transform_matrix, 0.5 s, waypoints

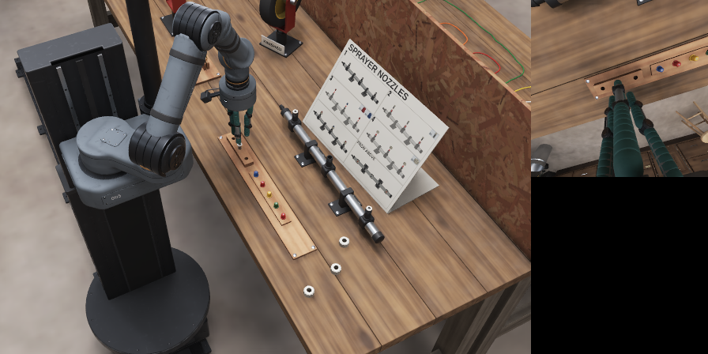R 4 382 83, 0 0 -100, 91 40 0, 28. Base. Camera 1163 -137 1426, -56 29 -77, 46 89 0
matrix: -0.404 0.915 0.004 0.004 0.915 0.404 0.000 0.382 -0.002 0.004 -1.000 0.083; gripper: 0.028
base: 0.000 0.000 0.000

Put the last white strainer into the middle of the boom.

matrix: -0.396 0.918 0.000 0.005 0.918 0.396 -0.008 0.380 -0.008 -0.003 -1.000 0.047
